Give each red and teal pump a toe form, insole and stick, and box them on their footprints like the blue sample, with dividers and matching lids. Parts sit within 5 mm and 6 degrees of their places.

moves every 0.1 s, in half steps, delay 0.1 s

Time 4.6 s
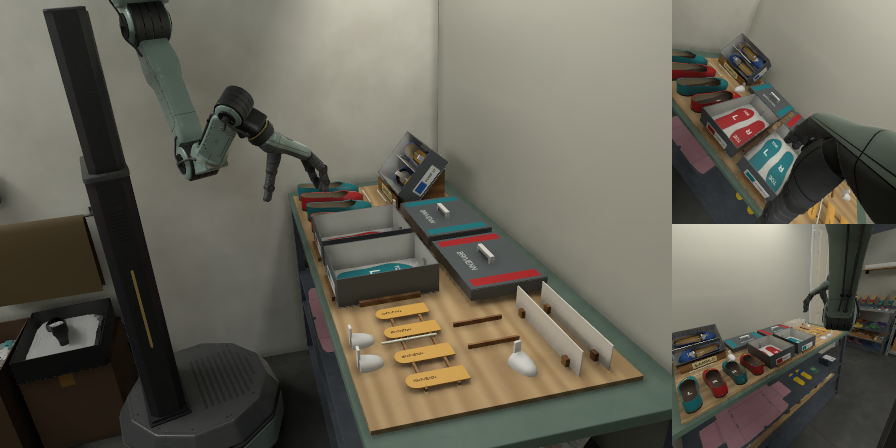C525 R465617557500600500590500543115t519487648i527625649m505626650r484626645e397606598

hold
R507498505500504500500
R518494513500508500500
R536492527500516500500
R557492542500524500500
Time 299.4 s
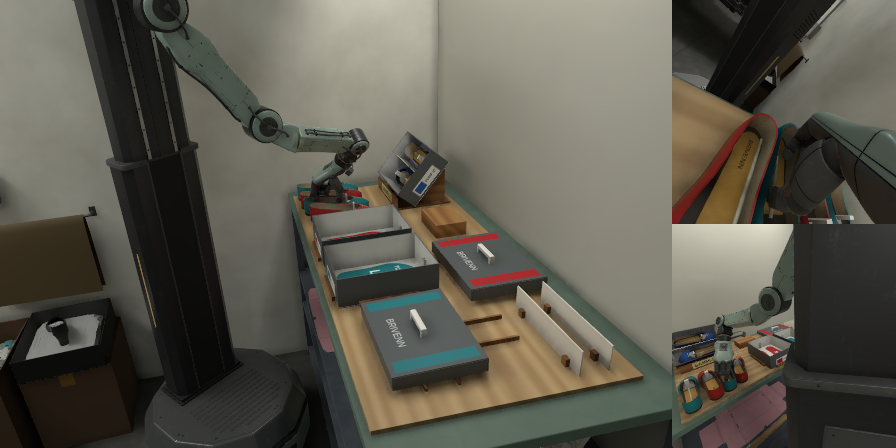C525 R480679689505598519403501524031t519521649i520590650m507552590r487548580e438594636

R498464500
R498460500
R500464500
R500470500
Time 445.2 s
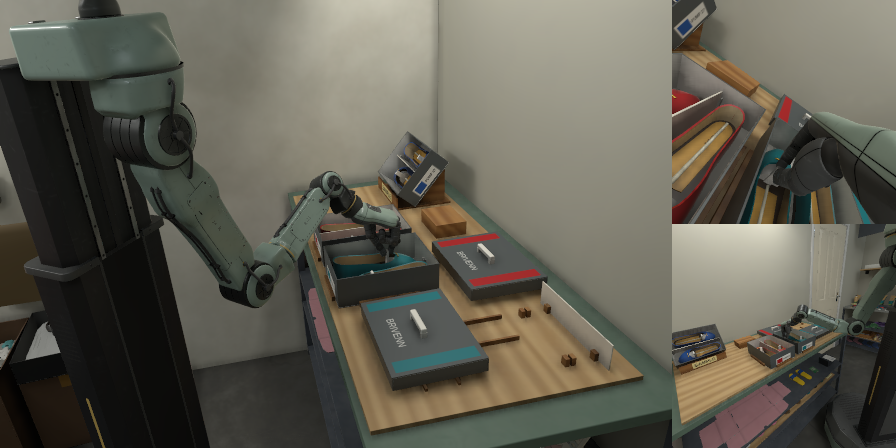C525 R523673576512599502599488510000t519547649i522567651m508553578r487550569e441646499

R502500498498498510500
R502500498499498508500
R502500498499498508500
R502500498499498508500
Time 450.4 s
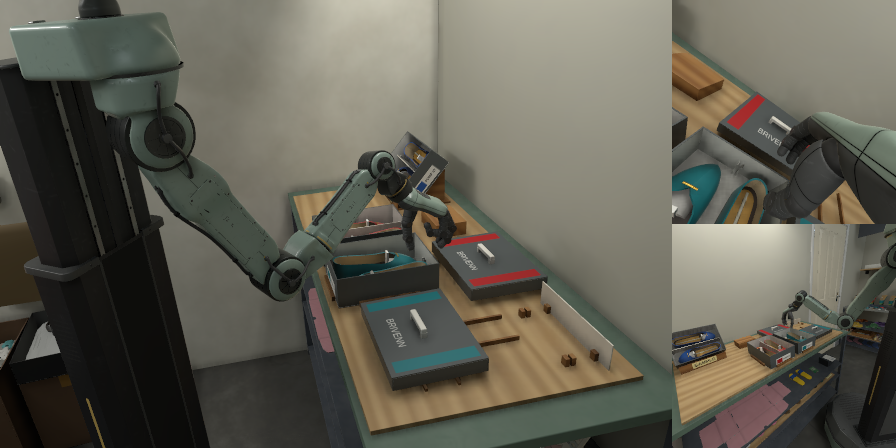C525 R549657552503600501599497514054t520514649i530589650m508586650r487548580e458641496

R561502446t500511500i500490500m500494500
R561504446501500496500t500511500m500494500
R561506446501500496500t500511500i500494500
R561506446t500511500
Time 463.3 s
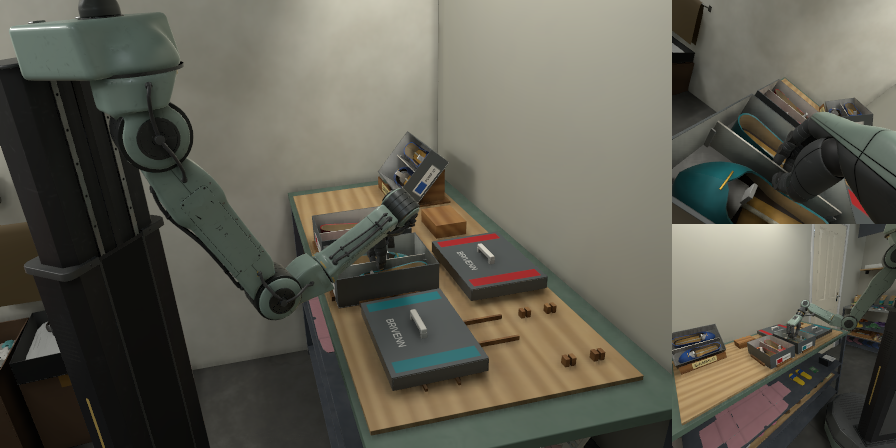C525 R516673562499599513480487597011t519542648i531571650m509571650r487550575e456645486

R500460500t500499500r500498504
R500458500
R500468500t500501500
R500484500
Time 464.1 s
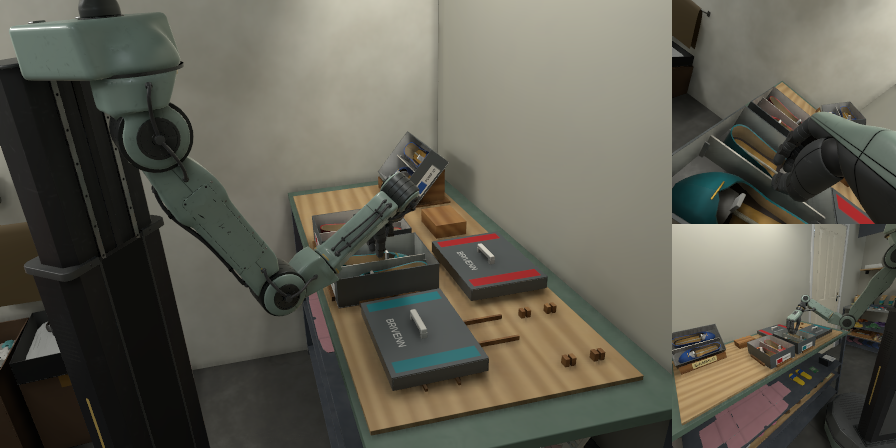C525 R516664562499599513481487597012t519541649i531572650m509571650r487548580e458644487

R509478456498528500500t500493500i500507500m500507500
R513474439498538502500
R515476425498548500500
R519484416498556500500
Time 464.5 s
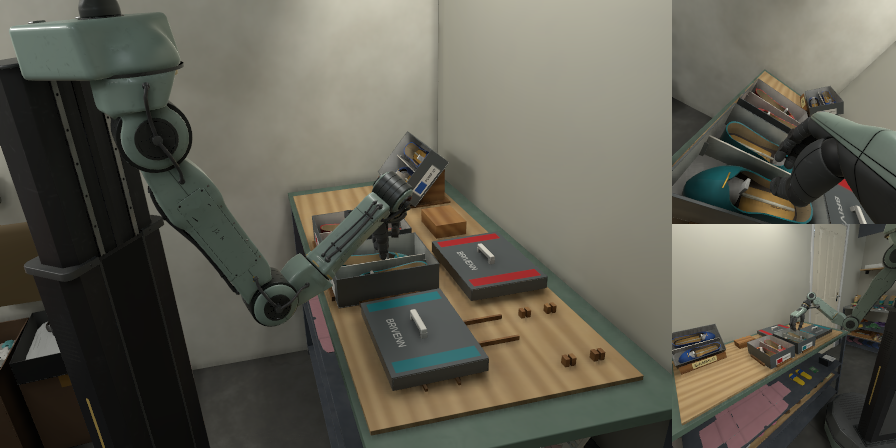C525 R519659551501599512505488599025t519534649i531578650m509578650r487548580e454647483

R521494412498558500500
R521504410496560501500
R519510410496560503500
R521510410496560503500
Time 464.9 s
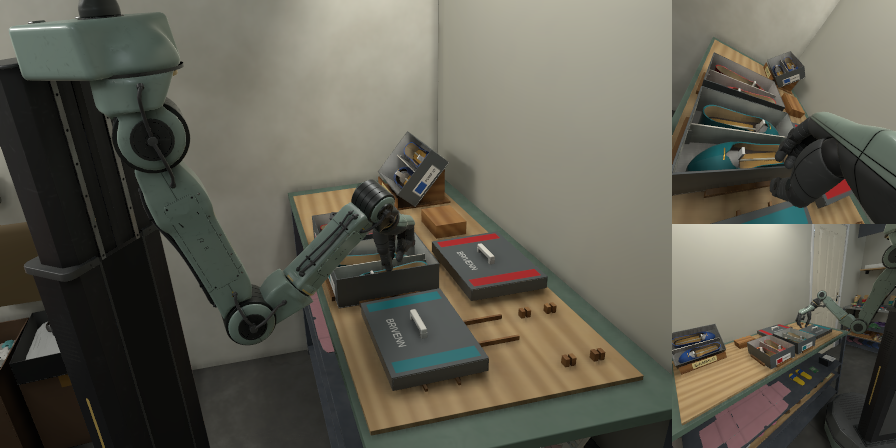C525 R523658529505599509553489584026t519534649i531579650m509578650r487548580e441652473

R521510412496558501500
R521512412496558501500
R523512412498560502500
R523514412498560502500
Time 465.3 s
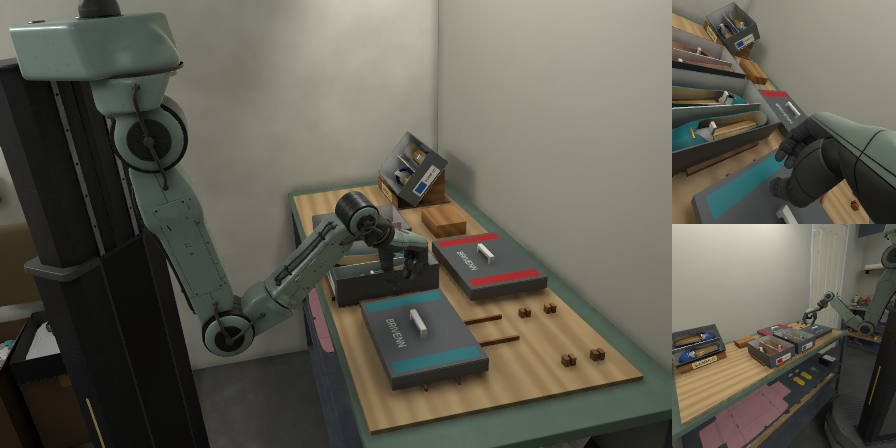C525 R528660511507600506581491558026t519534649i531579650m509578650r487548580e434653469

R522520418496554501500
R517528429496548501500
R512532450498534500500
R506530473498518500500
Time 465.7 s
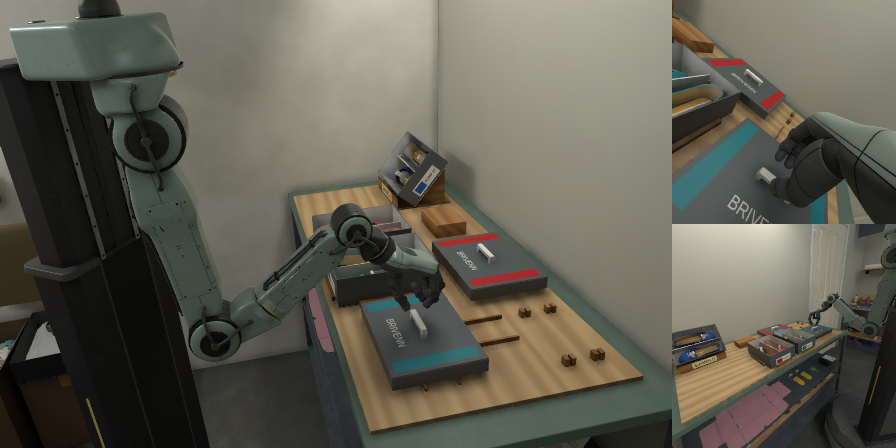C525 R532665495507600503597493523026t519534649i531579650m509578650r487548580e428654467

R502518490498508500500
R502508498
hold
hold
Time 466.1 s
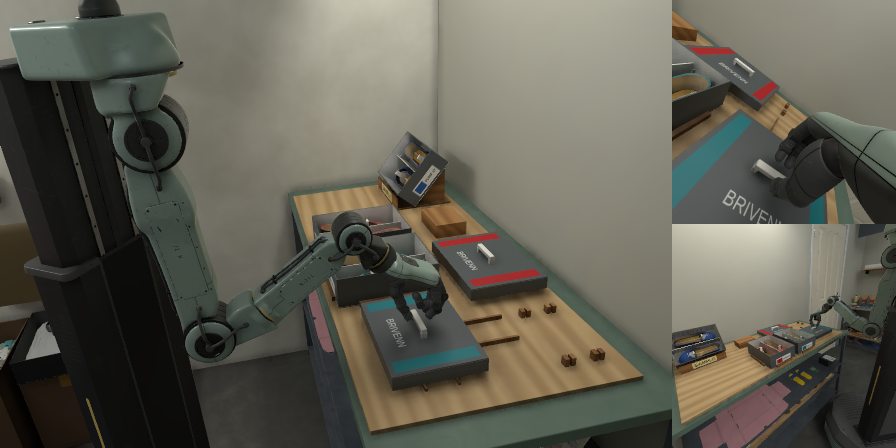C525 R532668492507600502598493517026t519534649i531579650m509578650r487548580e425654467

R500510500498500500500
R502520500
R502522502
R502518500
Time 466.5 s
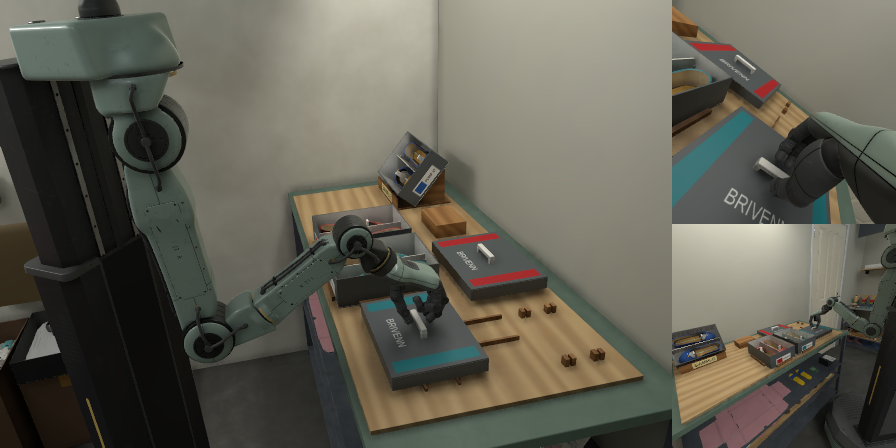C525 R533671492507600501598493517026t519534649i531579650m509578650r487548580e424655466

R500512500
hold
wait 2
Rt500505500i500496500m500496500
Rt500506500i500495500m500495500
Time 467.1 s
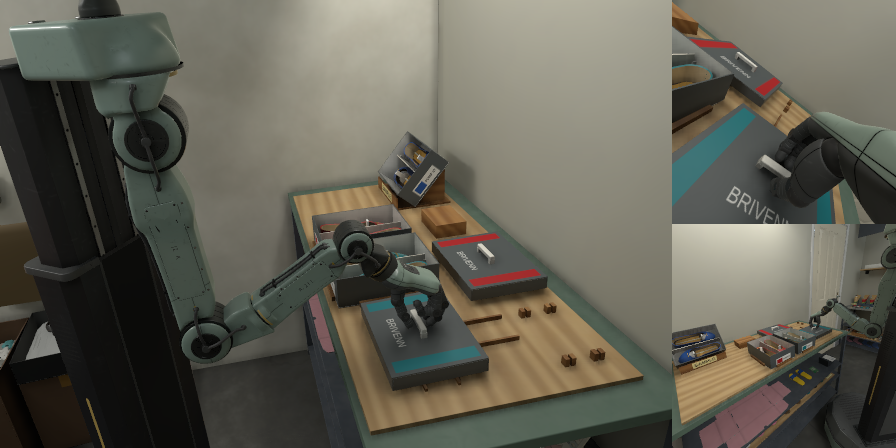C525 R533673492507600501598493517026t519534649i531579650m509578650r487548580e424655466

Rt500506500i500494500m500495500
Rt500505500i500494500m500494500
Rt500505500i500494500m500494500
Rt500501500i500494500m500497500
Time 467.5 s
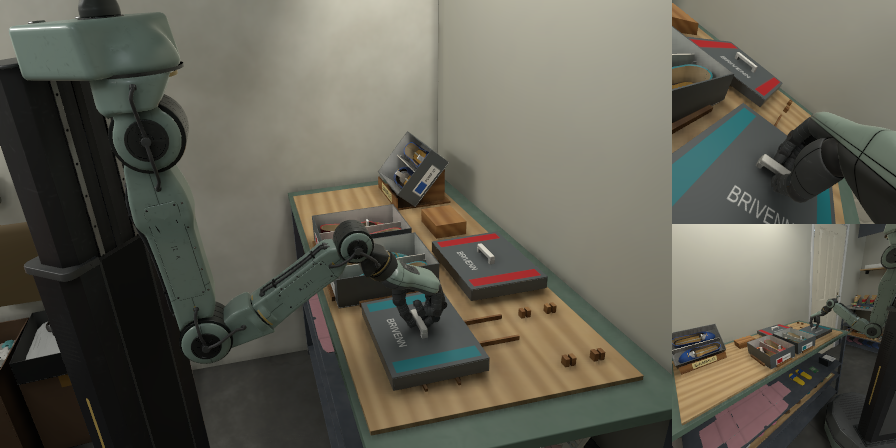C525 R533673492507600501598493517013t519540649i531572650m509572650r487548580e424655466

Rt501508497i499497498m499497498r500500499
Rt502516494i498495497m499495496r500500497
Rt502522492i498492496m499492495r500500496
Rt502519493r500500496
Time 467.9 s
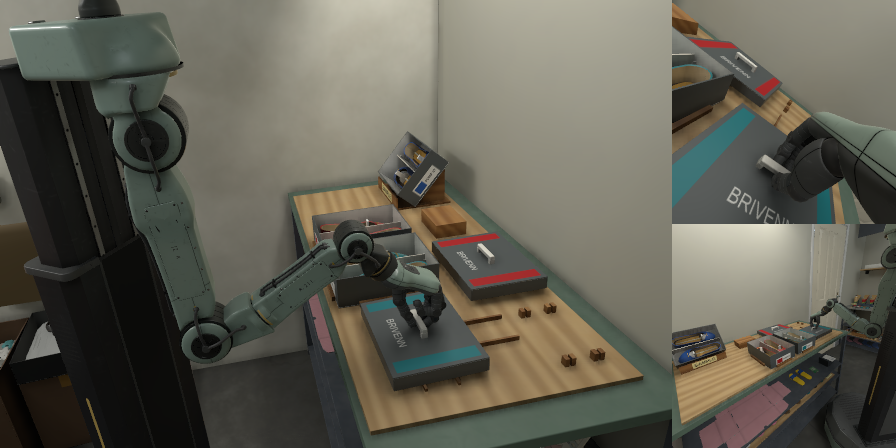C525 R533673492507600501598493517010t519542649i531570650m508570650r487548578e424655466

Rt502518494r500500496
Rr500500497
Rm499492497r500501497
Rr500501497
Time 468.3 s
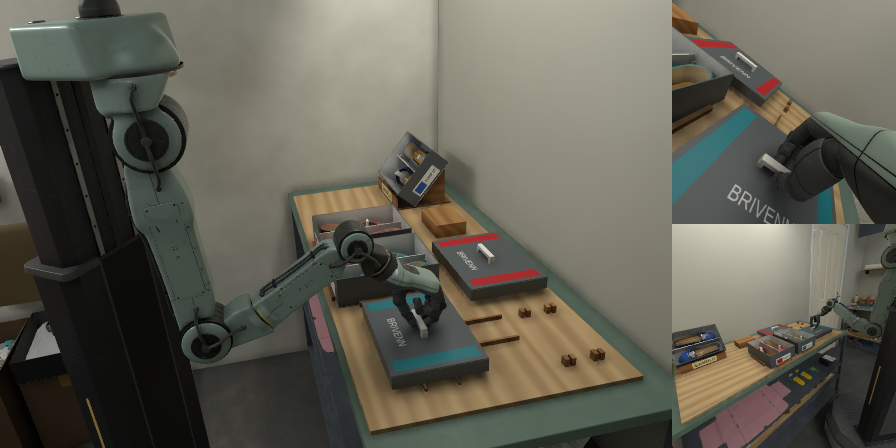C525 R533673492507600501598493517009t519543648i531570650m508570649r487548573e424655466

hold
R500490500500498500500r500501497
R498472502
R498446510500494500500
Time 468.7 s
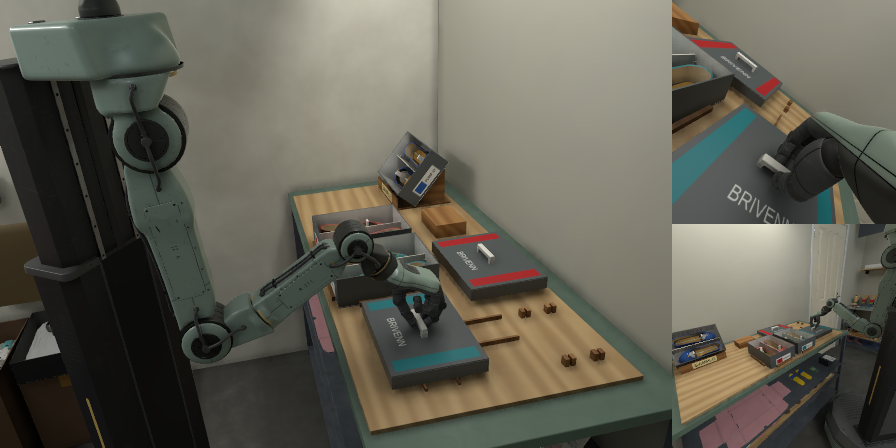C525 R533672492507600501598493518009t519543648i531571650m507571650r487550570e424655466

R495420521498486500500i498490497r500502499
R493408533498478500500
R489416546500470502500
R485438561501460504500
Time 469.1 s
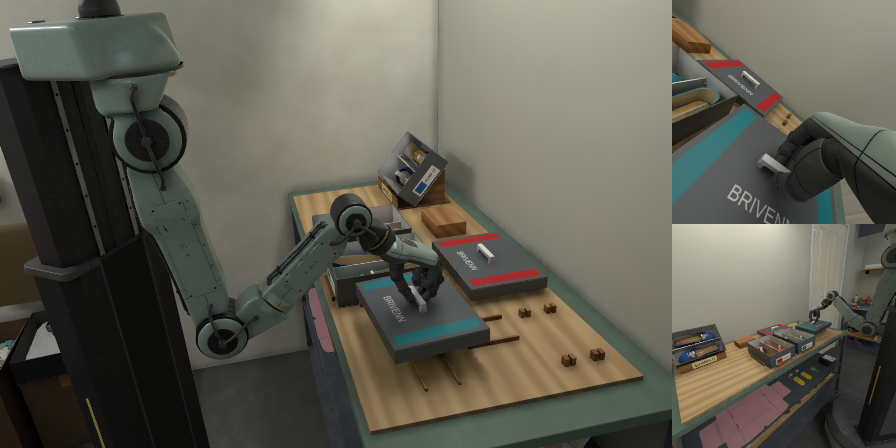C525 R532657497507600501596493527009t519543648i530570650m507570650r487552568e433654468

R484464577500450502500
R481484588500444502500
R477494590500442502500
R477498590500440502500
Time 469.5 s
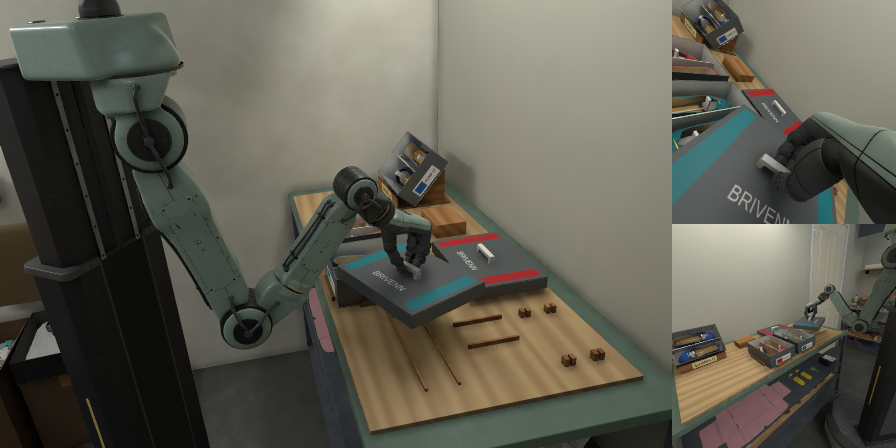C525 R527647515505600503578494563009t519543648i530570650m507570650r487552568e445651473

R480500592500438502500
R480500592500440502500t501518494
R480500592500440502500
R480500592500440502500
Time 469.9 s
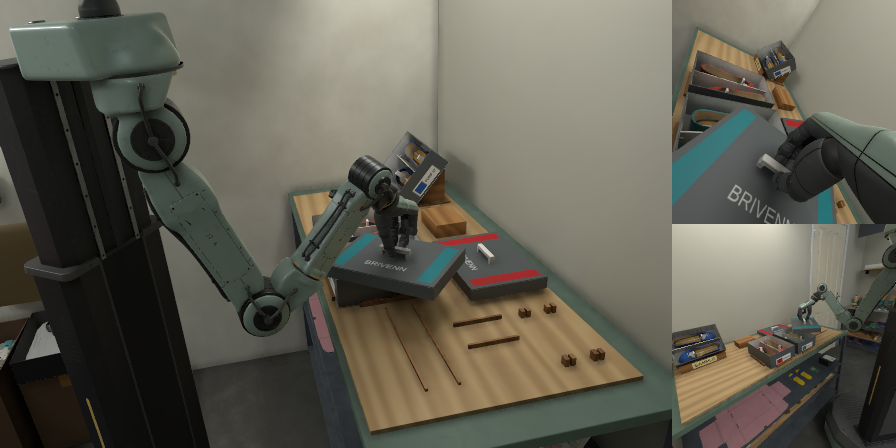C525 R523648535503600503542496591009t519543648i530570650m507571650r487552568e454647480

R478500592500440502500
R479506588500444502500
R482512580502448502500
R484514565502458500500
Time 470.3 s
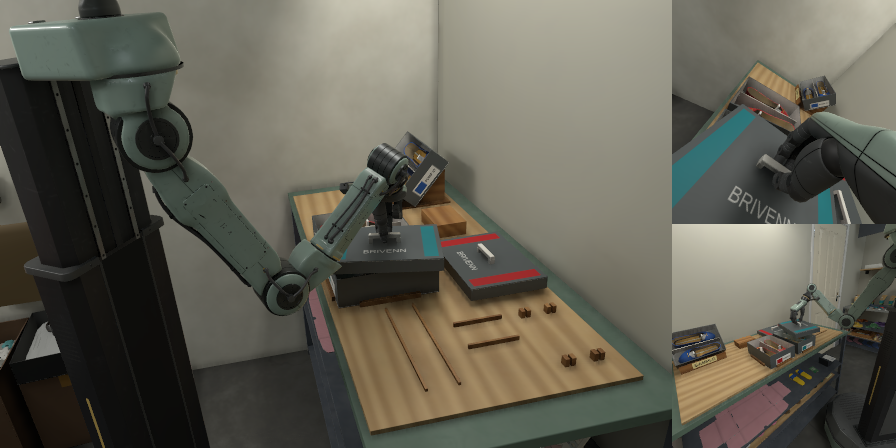C525 R519648552501600503505497600009t519543648i530570650m507571650r487552568e461643488

R489516544502472500500
R493512523500484500500
hold
R500500500
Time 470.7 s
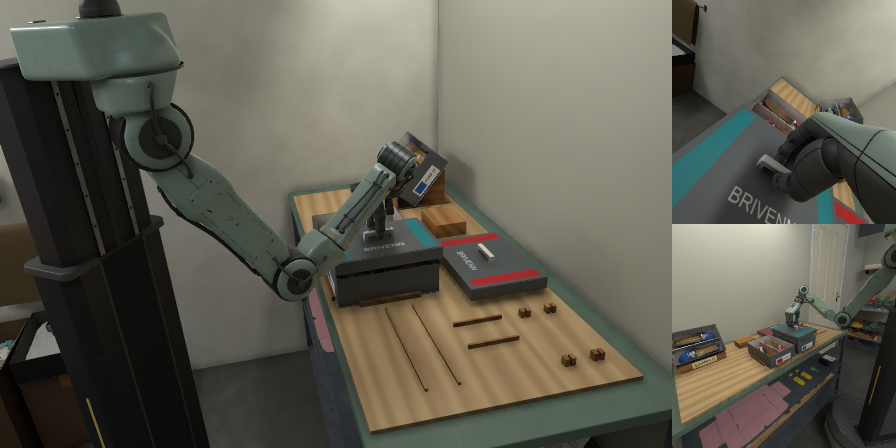C525 R516651563500600502481498598009t519543648i530570650m507571650r487552568e465639494

hold
hold
R497508496505502503500
R497518494507504505500
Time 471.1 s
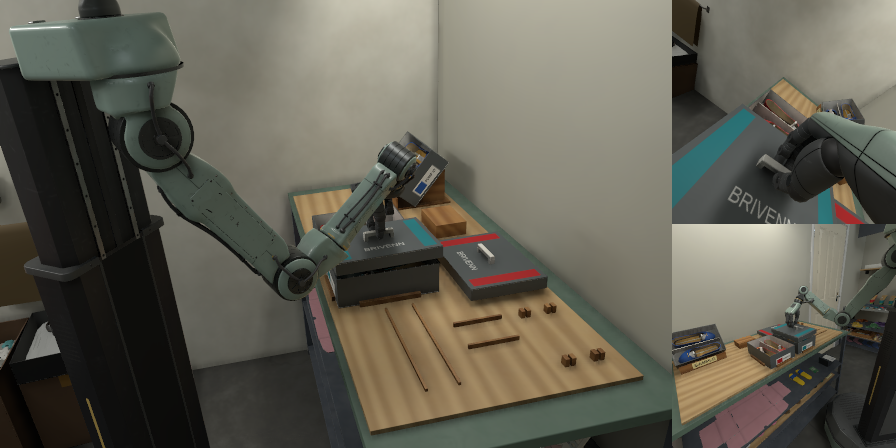C525 R516651563500600503481497598009t519543648i530570650m507571650r487552568e464639494

R497524496
R500526498502502500500
R500532500502500500500
R500534500
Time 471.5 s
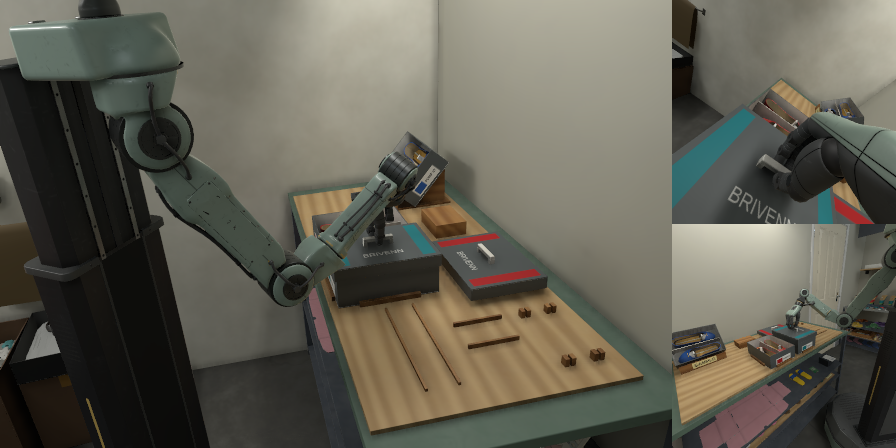C525 R516656562498600506484494598009t519543648i530570650m507571650r487552568e462641491

R500526500
R500516498
R500508498
hold
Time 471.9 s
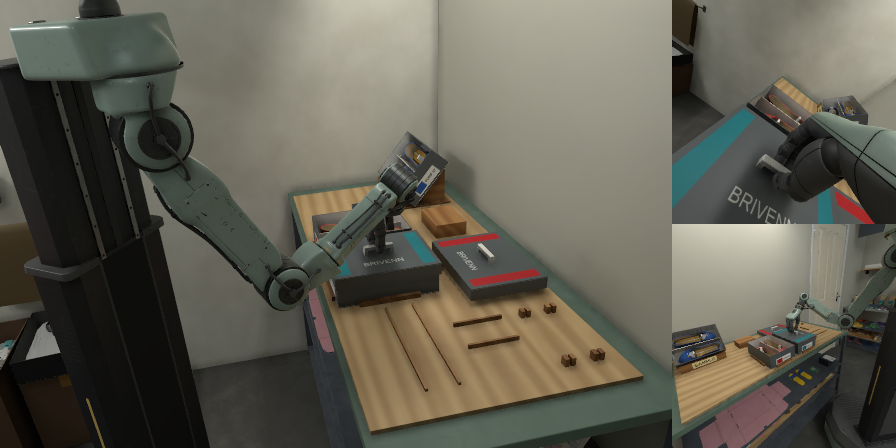C525 R516662562498600507483493598009t519543648i530570650m507571650r487552568e460643490

R500502500
hold
Rt501513496i499493497m500493497
Rt500504499i500497499m500498499
Rt500499500i500501500m500501500
hold
Ri500501500m500501500
Rt500499500i500501500m500501500
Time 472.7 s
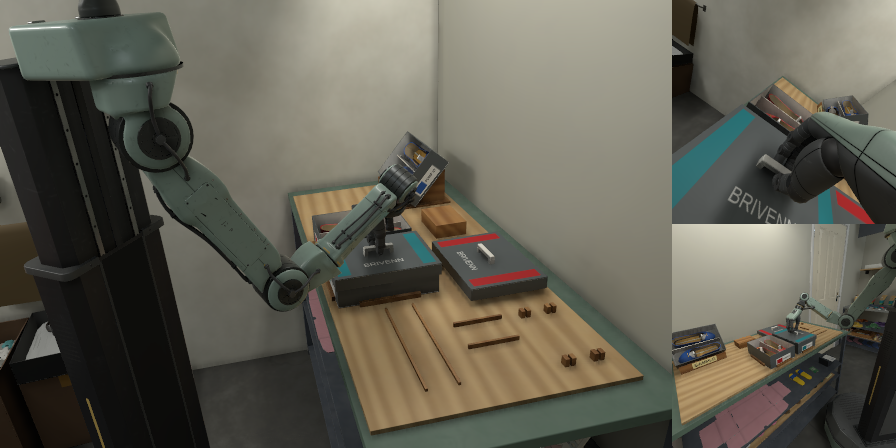C525 R516662562498600507483493598012t518541648i530572650m508572650r487552568e460643489

Rt500497500i500503500m500503500
Rt501493500i500507500m500507500r500499503
Ri500506500m500505500r500499506
Rr500499506
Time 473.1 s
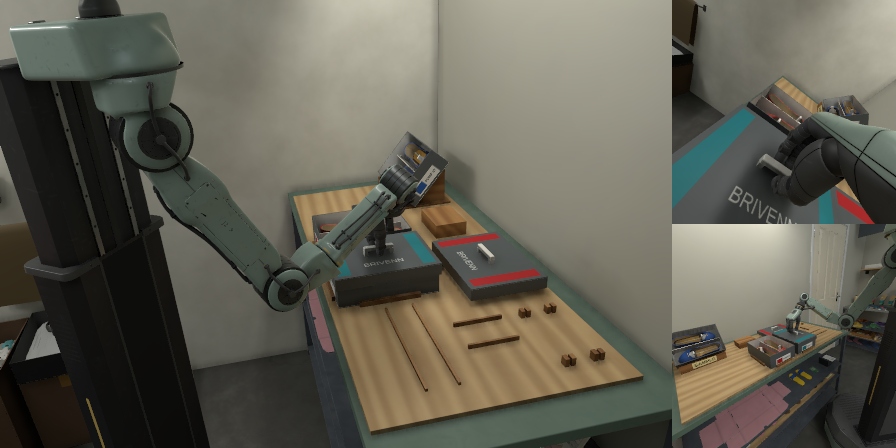C525 R516662562498600507483493598024t519535648i530578650m508578650r487551571e460643489

R500498500r500499506
R502484500500502500500r500498505
R506468501500504500500r500498504
R518458501500512500500r500499503
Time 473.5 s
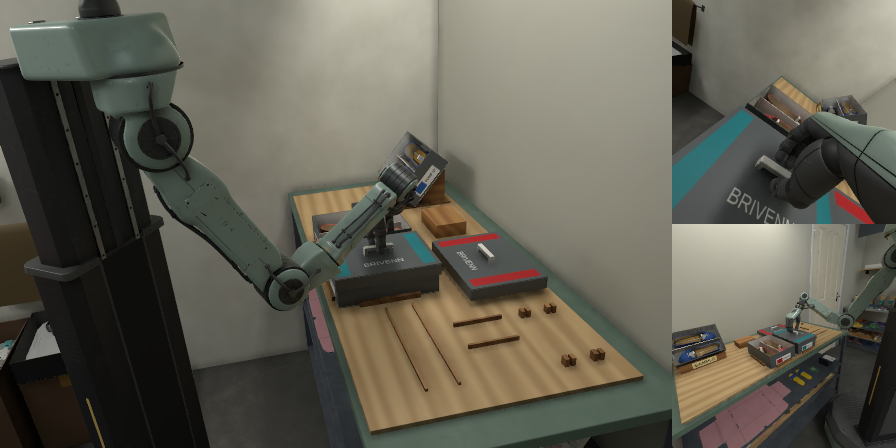C525 R517659562498600507485493599026t519534648i530579650m508578650r487549578e461642490

R535458501500522500500
R557472501500534500500
R573490503498546500500
R583506503498552500500
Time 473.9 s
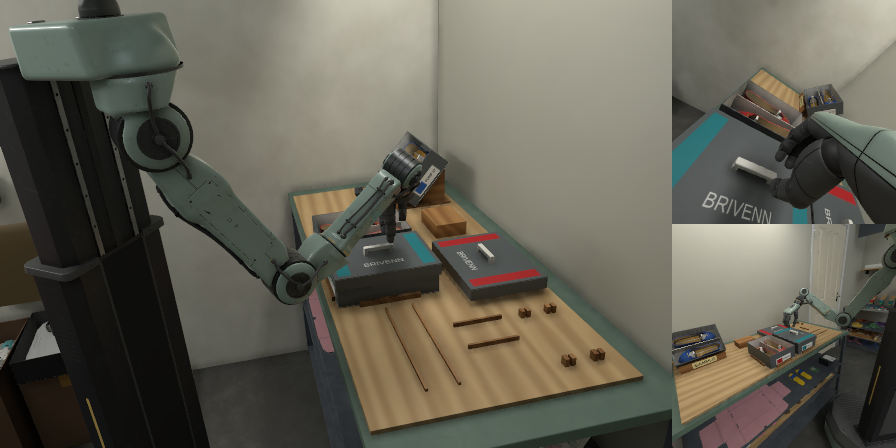C525 R528653562499600506510494599026t519534648i530579650m508578650r487548580e465639491

R588510505500554498500
R588512505500556498500
R590514504500556498500
R590514504499556496500
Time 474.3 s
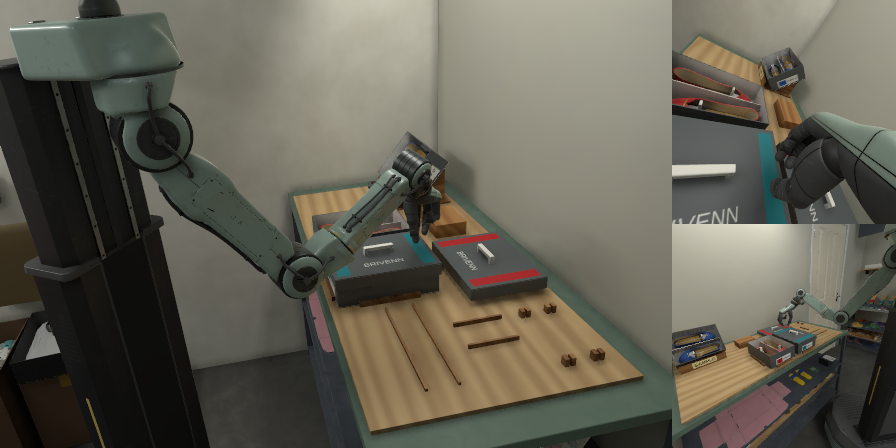C525 R545655563501600506544495589026t519534648i530579650m508578650r487549580e468638493

R588514505499556496500
R588514505500556498500
R588516505498556498500
R590516504497556496500
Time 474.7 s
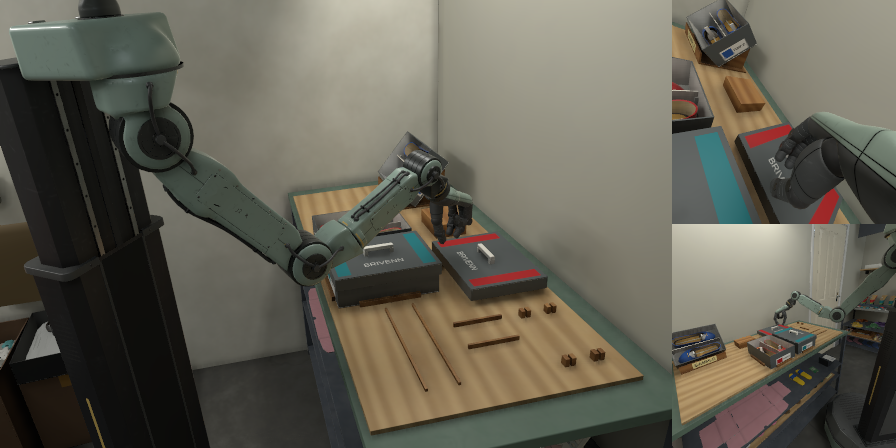C525 R565658564502600504577496563026t519534648i530579650m508578650r487549580e473633497

R588516505499556496500
R578524504500550498500
R565530504500542498500
R545532503499530496500
